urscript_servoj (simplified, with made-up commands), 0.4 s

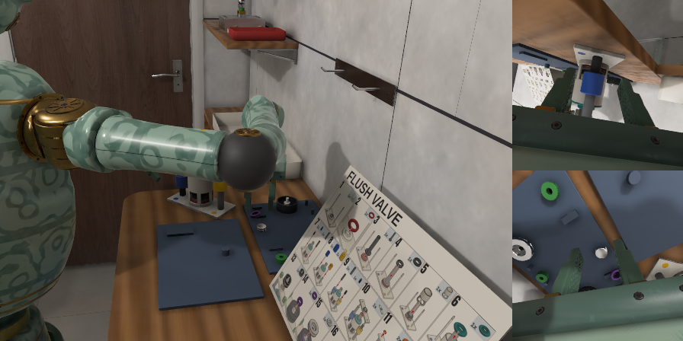R joints 107 86 -103 114 122 -104 38, 389 -445 108, 0 0 -100, -38 92 0, 40. L joints 71 21 -80 79 -81 52 -74, 500 -79 58, -8 -84 -53, 100 -10 0, 55. Torso joints 316. Base. Camera -426 -845 594, 82 41 -40, 46 -89 3
right: servoj([1.8688, 1.5011, -1.7970, 1.9831, 2.1233, -1.8199, 0.6591])
right: rq_move(161)
left: servoj([1.2428, 0.3599, -1.3993, 1.3869, -1.4054, 0.9117, -1.2974])
left: rq_move(128)
set_torso([0.316])
set_base([0.000, 0.000, 0.0000])

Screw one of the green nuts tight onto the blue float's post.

right: servoj([1.7749, 1.6560, -1.8338, 1.9171, 1.9960, -1.6613, 0.3852])
set_base([0.000, 0.000, 0.0001])
